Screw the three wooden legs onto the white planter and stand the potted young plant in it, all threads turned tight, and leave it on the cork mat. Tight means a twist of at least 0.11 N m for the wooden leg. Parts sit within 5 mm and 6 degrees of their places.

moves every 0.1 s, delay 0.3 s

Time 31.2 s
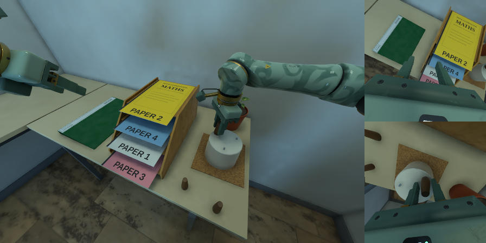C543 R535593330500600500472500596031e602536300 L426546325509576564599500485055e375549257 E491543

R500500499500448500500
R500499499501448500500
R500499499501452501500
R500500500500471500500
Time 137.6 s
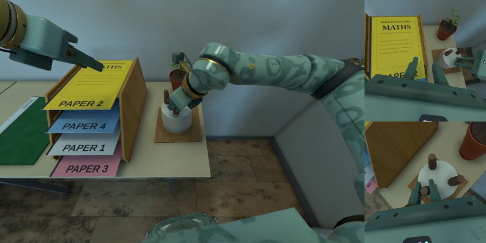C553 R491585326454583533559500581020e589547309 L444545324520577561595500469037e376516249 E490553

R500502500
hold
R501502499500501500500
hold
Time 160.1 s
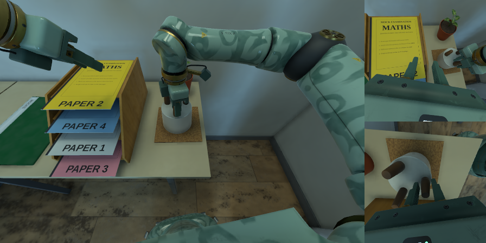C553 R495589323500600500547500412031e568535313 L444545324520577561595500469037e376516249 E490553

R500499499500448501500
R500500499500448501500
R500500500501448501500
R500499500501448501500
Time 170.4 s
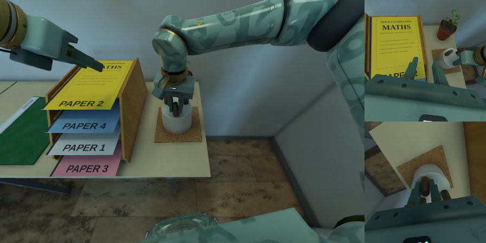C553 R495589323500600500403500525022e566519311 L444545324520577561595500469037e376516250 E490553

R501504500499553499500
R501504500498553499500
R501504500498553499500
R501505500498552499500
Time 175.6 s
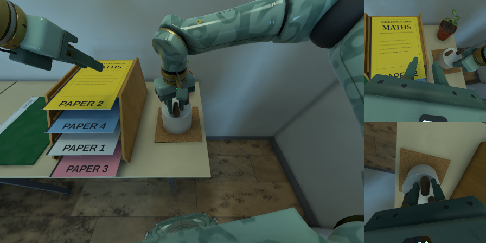C553 R495589323500600500414500450032e565518310 L444545324520577561595500469037e376516249 E490553

R500499499500500500468
hold
hold
R500501500
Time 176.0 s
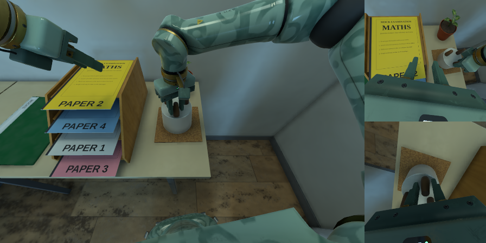C553 R495589323500600500415500448026e565518310 L444545324520577561595500469037e376516249 E490553

R500503500
R500506500
hold
hold
R500506500500507500500
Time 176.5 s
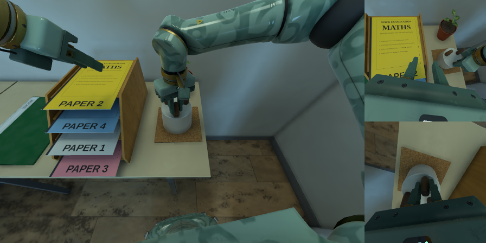C553 R495589323500600500415500448022e565518310 L444545324520577561595500469037e376516250 E490553

R500506500500524500500
R500506500499539500500
R500506500499544500500
R500506500499544499500
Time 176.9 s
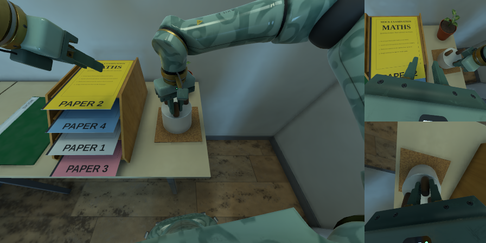C553 R495589324500600500410500456022e565518310 L444545324520577561595500469037e375516250 E490553

R500505500499544499500
R500505500499545499500
R500505500499545499500
R500506500499540499500
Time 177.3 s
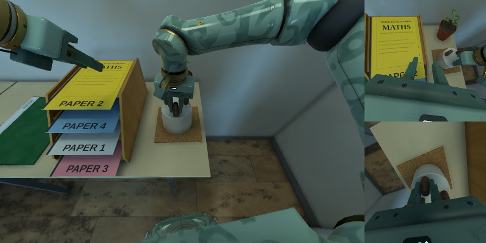C553 R495589324500600500402500519022e565519311 L444545324520577561595500469037e375516250 E490553

R500506500499529499500
R500505500499521499500
R500505500499518500500
R500506500499517500500
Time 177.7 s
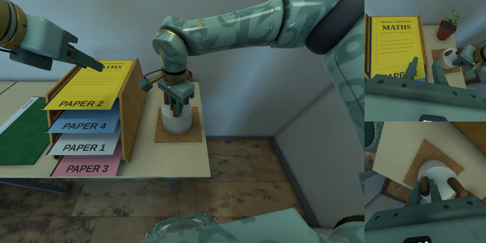C553 R495589324500600500431500572022e566521311 L444545324520577561595500469037e375516250 E490553

R500506500499517499500
R500506500499516499500
R500505500499512500500
R500506500499508500500
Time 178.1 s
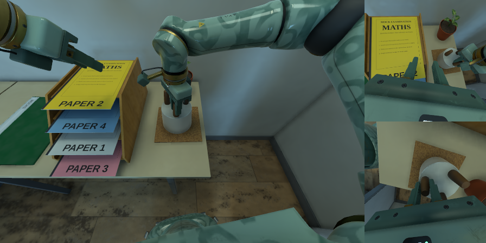C553 R495589324500600500452499588022e566521311 L444545324520577561595500469037e375516250 E490553

R500506500499506500500
R500506500499506499500
R500500500500500500500
hold
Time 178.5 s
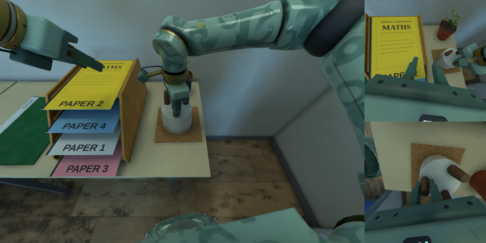C553 R495589323500600500466499594022e566522311 L444545324520577561595500469037e375516250 E490553

hold
hold
hold
hold
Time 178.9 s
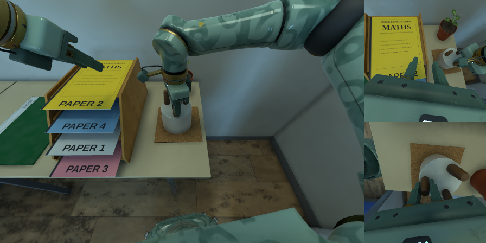C553 R495589323500600500467500594022e566522311 L444545324520577561595500469037e376516249 E490553

R500501500500504500500
R500503500500511500500
R500504500500512500500
hold
hold
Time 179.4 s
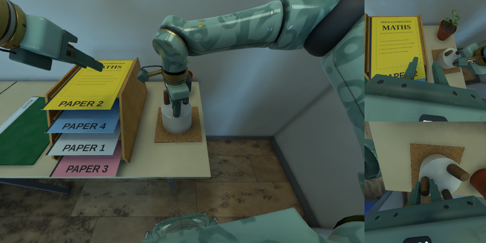C553 R495589323500600500469500595022e566522311 L444545324520577561595500469037e376516249 E490553

R500503500
R500497500 L500499500500500498500
R500489500 L501499500500500496500
R500472500 L501497498499501492500
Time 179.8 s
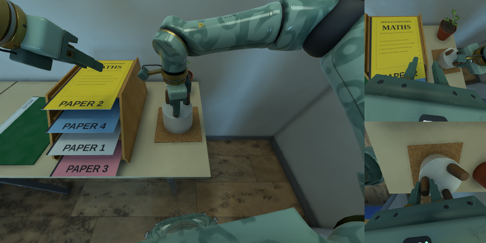C553 R495589324500600501478499598022e566522311 L444545324520577561595500469037e376516250 E490553

R500458498500501501500 L501495497499501488500
R499448496498504501500 L501495496498501483500
R498444494495509502500 L502495496497502480500
R495447488489518505500 L502493497496502478500
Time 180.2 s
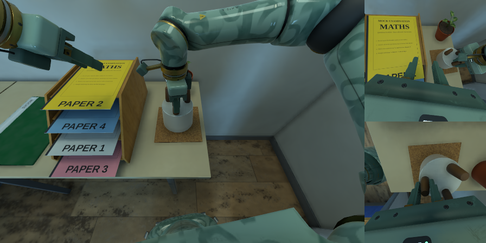C553 R495584323500600500479500598022e566519310 L444544324525576560595494469037e374518248 E490553

R493452482484527508500 L503492497496502478500
R492457481482531510500 L503493496495503478500
R491460482482532511500 L502493495494504478500
R490461482483532513500 L501492495493504478500
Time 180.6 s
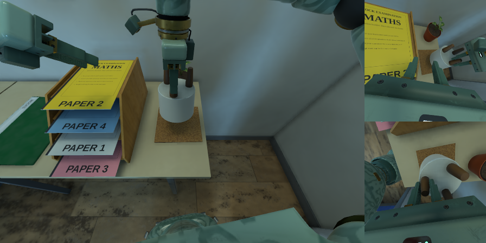C553 R494561321495599490495509599022e567510307 L445542323547568556588466468037e370526243 E490553

R490462483485531514500 L501491496492504478500
R491463485487530515500 L502491495491505479500
R490463486489530517500 L502491494490506479500
R490464488492530518500 L501491494490506480500
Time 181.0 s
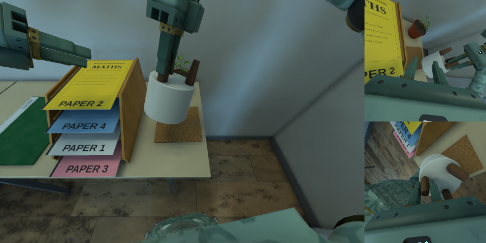C553 R489543313468591473537538585022e575511306 L445539321570553548570436468037e367533239 E490553

R491464489494529518500 L500491495489507480500e500510502
R492465490496528518500 L500491494489508480500e501508504
R493466491498528518500 L500491494488508481500
R493465491500528518500 L500491494487509482500
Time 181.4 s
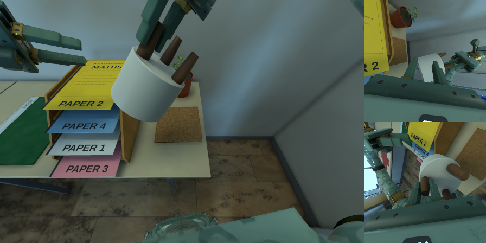C553 R485528307436575482557562554022e586515305 L446535319587534535544414475037e366539238 E490553

R494466492502527518500 L499491494487510482500
R495467492503526517500 L498491494488510483500
R496468492504525516500 L499492495488510485500
R497470493504524515500 L499492495489509488500
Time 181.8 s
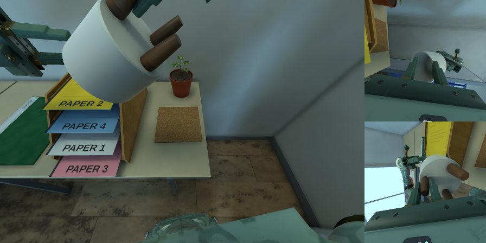C553 R481512303417554513555579527022e594511299 L445531317597512519514402488037e367542241 E490553

R499473494504521514500 L499494496492507491500
R499480495503515510500 L499496497495505494500
R499487496502509507500 L500498498497503496500
R500493498501504504500
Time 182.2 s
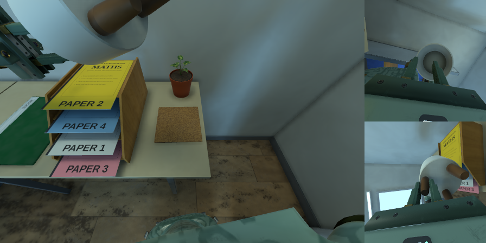C553 R479499301418531548542590514022e593498291 L444528315600491504491401506037e369547245 E490553

hold
R501499500 L501499499500500500500
hold
hold
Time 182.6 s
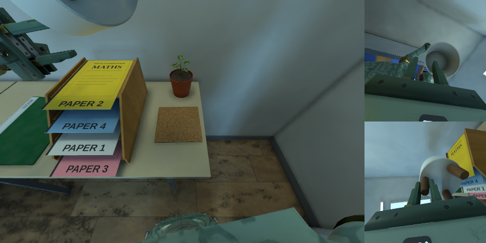C553 R479493299424520561534594511022e590491287 L444527314599485500485402512037e369548246 E490553

hold
L503498498
L507497497499499499500
L514496494499498499500
L521495491499497499500
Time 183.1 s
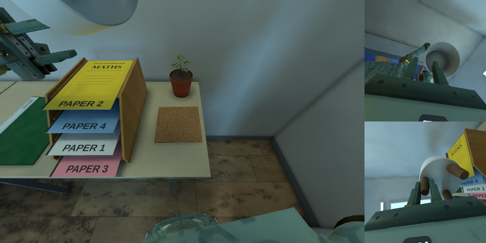C553 R479493299424520561534594511022e590491288 L444526314599485500485402512037e369548246 E490553

L525493491499496498500
L528492492499496498500
L529493495
L527494498e504496511
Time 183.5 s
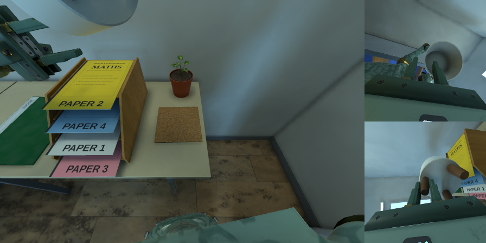C553 R479493300424521561534594511022e590491288 L450525312599483503483402513037e369548245 E490553

L523495499
L516496500
L510497500
L506498499
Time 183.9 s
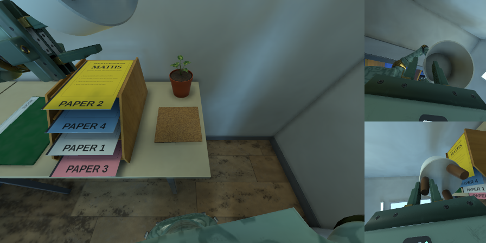C553 R479493299424521561534594510022e590491288 L462522310598482506481403514037e370547248 E490553

hold
hold
L500500500500500500463
hold
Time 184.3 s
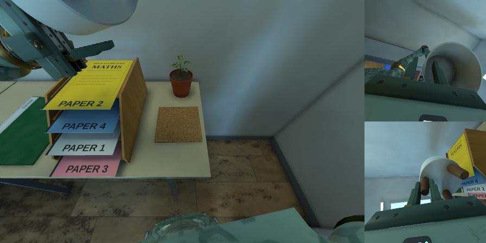C553 R479493299424521561534594511022e590491287 L467521310598482506481403514037e371547251 E490553

hold
hold
L500500499
hold
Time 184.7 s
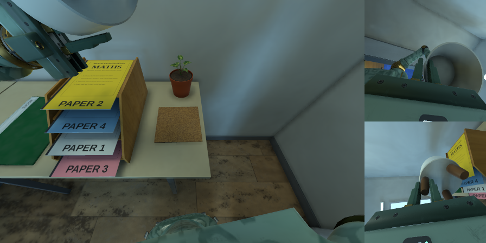C553 R479493299424520561533594511022e590491288 L467521310598481506481403514008e371547251 E490553

hold
R500499499500501500525
hold
hold
hold
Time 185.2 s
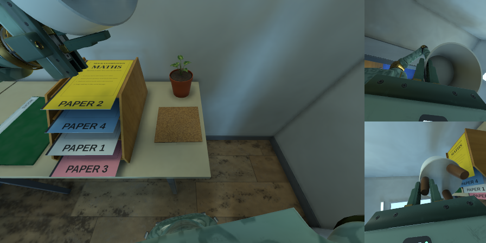C553 R479493299424520561533594511022e590491288 L467521311598481506480403515008e371547251 E490553

R503500498
R506498495
R512496489
R520495482
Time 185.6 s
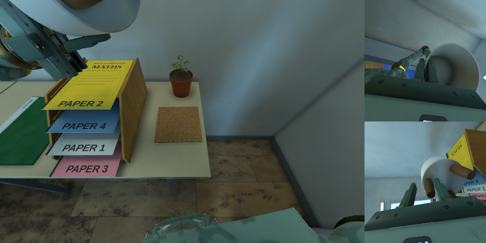C553 R479492299424520562533594511047e590491287 L467521310598482506482403513007e371547251 E490553

R527494483502499496500e520507494 L501501500501500501500
R533495489504498490500e524510493 L503506502504502504500
R530500507507496481500 L505514507508505509500
R522504528511493471500 L507524512513508515500
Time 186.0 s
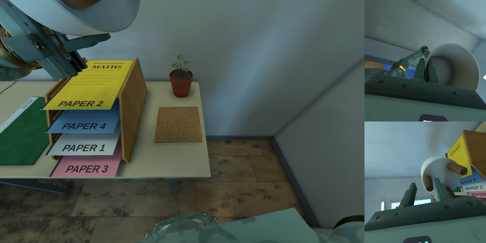C553 R484491295424520562533594511047e594491285 L467521310598482506481403513007e371547251 E490553

R516507543512490465490 L509531517517510519500
R514509547512488464500 L510536521520511521500
R515508545512485465497 L511536522522512522500
R515507544511482466500 L511535523523512522500
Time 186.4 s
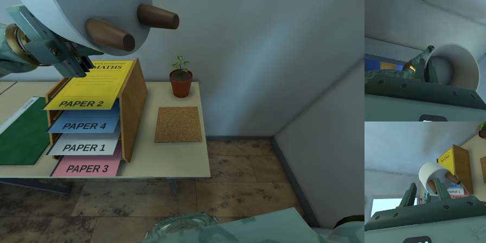C553 R496491299428534560557579523047e602496283 L469528314600497497497400500007e374545257 E490553

R515507543510481468500 L513534525525512522500
R514507539508482471500 L515532527527513521500
R511505530506484477500 L518529528529514519500
R507502519504489485500 L520526528531514517500e532484520
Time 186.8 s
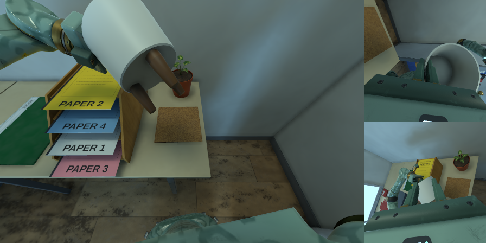C553 R503495319441561553580535549033e599495285 L474545323593534484527410465007e386539271 E490553

R504501510503494492500 L523524528532514515500e530486516
L526523529534514514500
L526524526531514512500
L522528519525511509500
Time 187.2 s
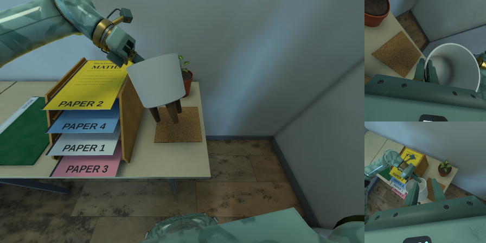C553 R508498333454576546573503568033e593492286 L482559336574566490538447424007e401531282 E490553

L515529512516507505500
L506526504506504501500
L501519500501501499500
L500512498
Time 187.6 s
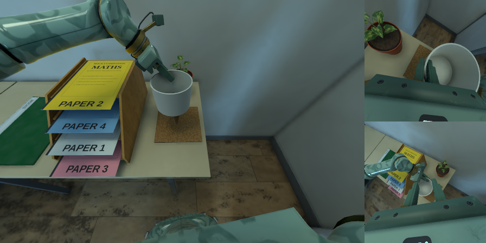C553 R508498334455576546572500570033e592492287 L492571348559580512527495404007e411530287 E490553

L500506498
hold
R500499499
hold
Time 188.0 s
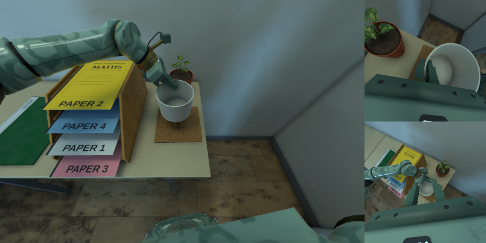C553 R508498334455576546572500570033e593492287 L494580349559580516524502403007e412535288 E490553

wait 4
L500497498
hold
hold
hold
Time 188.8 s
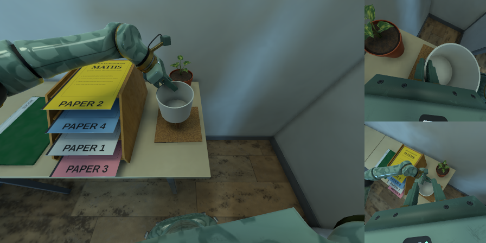C553 R508498334455576546572500570033e593492287 L494581349559580516524501403007e412535288 E490553

L500500499499500500500
L500502499498500500500
L500503498497500500500
L500504498496500500500
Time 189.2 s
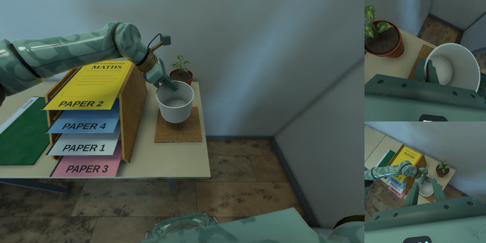C553 R508498334455576546572500570033e593492287 L494581349559580516524501403007e412535288 E490553

L500504498496500500500
L500504498497500500500
L500504498498500500500
L500504499498500500500
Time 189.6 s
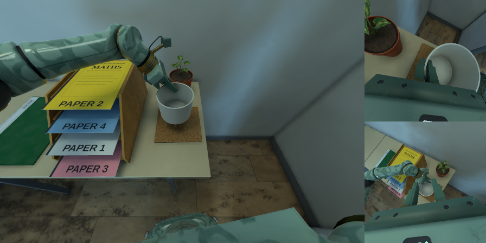C553 R508498334455576546572500570033e593492287 L494583349558580512524497403007e413536289 E490553

L500503499
L500504499
L500499499500500500500
hold
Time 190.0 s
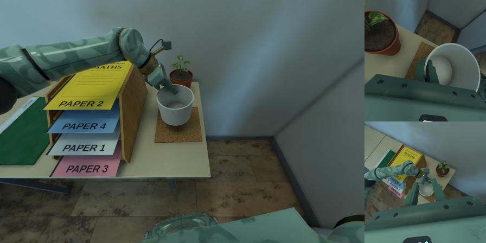C553 R508498334455576546572500570033e593492287 L494585349558581510524494403007e414537289 E490553

L501499499
hold
hold
hold
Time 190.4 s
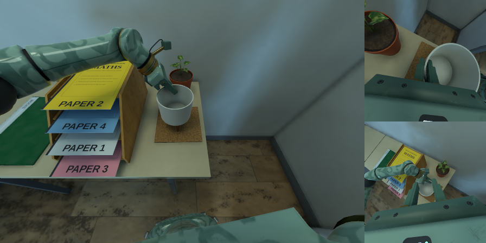C553 R508498334455576546572500570033e593492287 L494585348559580510524494403007e414537289 E490553

L500499499500500500526
hold
L500500499
hold
hold
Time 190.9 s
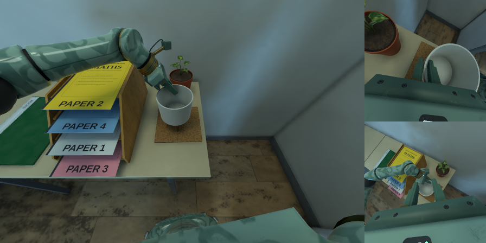C553 R508498334455576546572500570033e593492287 L494585348559580510524494403028e414537289 E490553

R501502502 L500497499
R502508506500501500500 L498493499
R503518514499503501500 L496486499
R505528523498504502500 L494480499
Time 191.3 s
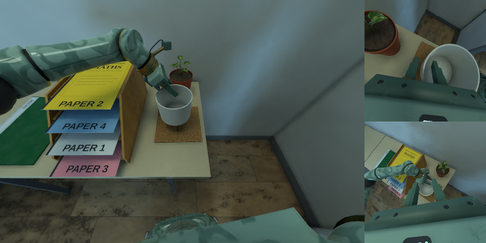C553 R508498334455576546572500570033e593492287 L494585348559581510524494403033e414537289 E490553

R507537531498505502500 L491474502498495501500
R508542536498506502492 L489471508497487502500
R508543537498507502500 L491478514496478502500
R509545537499507501483 L494489520495469502489
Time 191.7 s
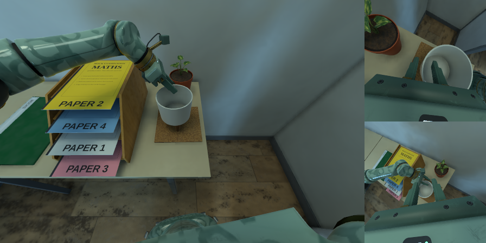C553 R510506340455576547574502567033e594497290 L492580348559580510524495403033e413535289 E490553

R509545537499506501500 L496496523496465502500
R509544537498505502494 L496497523497464500469
R508544537498505503500 L496496523498464498500
R508545537497504503500 L495496524499464497500
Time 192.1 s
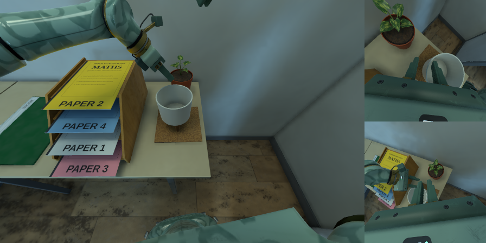C553 R513525356458577548580506560006e596507296 L489571354551583522553489416031e413527288 E490553

R507544536496503504500 L496497523501464495500
R507543536495502506500 L496496523502464494500
R506542533493500507500 L496498522503465493500
R506541530493499507500 L496501522505467492500
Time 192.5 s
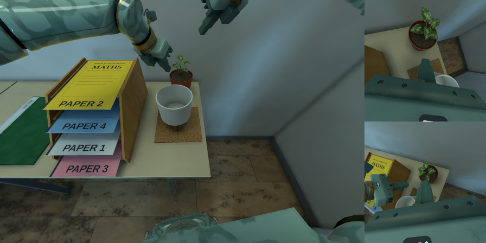C553 R517546373458577548583511554000e595519302 L487570365535584541589485456000e419522288 E490553

R504535522495499505500 L497506516505476493500
R501526511498499503500 L499511506502488496500
R499515503 L499511500
R500508500 L500507498
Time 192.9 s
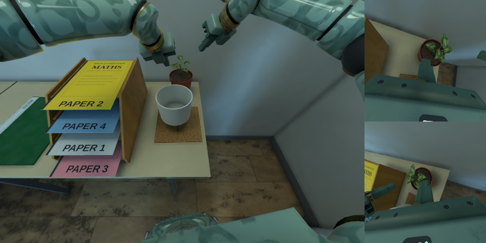C553 R520565387452578540582525552000e590531307 L485570375517580558597475506000e427520290 E490553

R500504499500501500500 L500503499
L500501499
hold
hold
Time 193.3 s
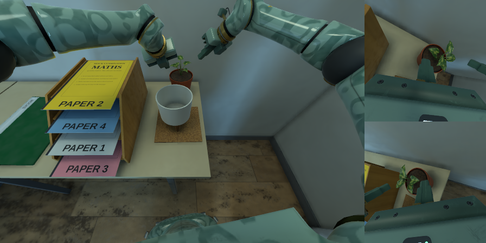C553 R520574390449577538581528552000e588537309 L485574377513578561595472515000e428522291 E490553

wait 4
L500500500
hold
hold
L500499499501500500500
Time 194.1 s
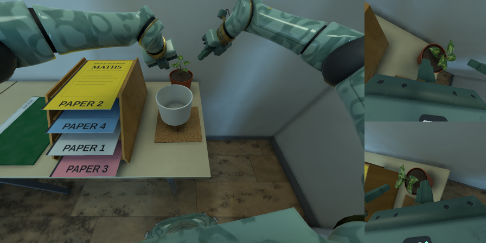C553 R520575390450578538581528551000e588537309 L484575377513578561595472515000e428523291 E490553

R499502500 L499501500
R498507501 L498505501
R497515502 L497511504e501505501
R495521503 L496516506e502508502
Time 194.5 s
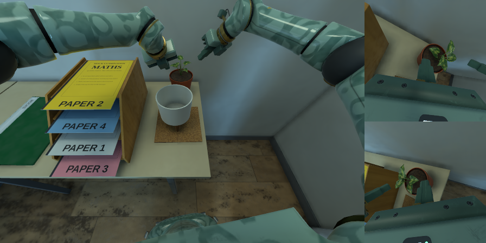C553 R520575390450578538581528551000e588537309 L484575377513578561595472515000e428523291 E490553

R494524504 L496520506501500500500
R494526504500499501500 L497523506
R495526505 L498523506
R496525505500500500500 L500521505
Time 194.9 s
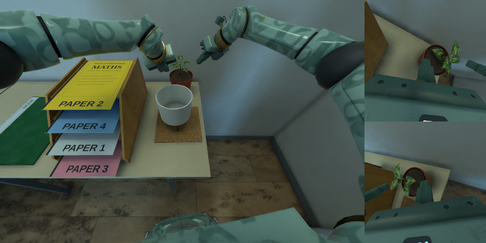C553 R518581391449578538581528551000e587540310 L483580379513578562595472515000e429525291 E490553

R497519503 L500516503
R499513500 L500510501
R500507499 L501505500
R500504499 L501503499
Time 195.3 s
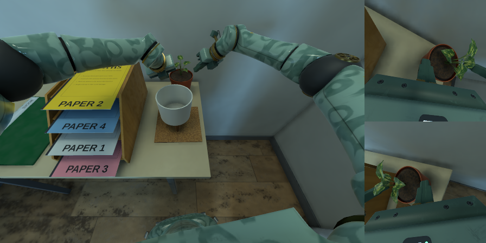C553 R516592393448577537580529552000e582546311 L482590381513577562595472515000e430532293 E490553

R500502500
hold
hold
hold
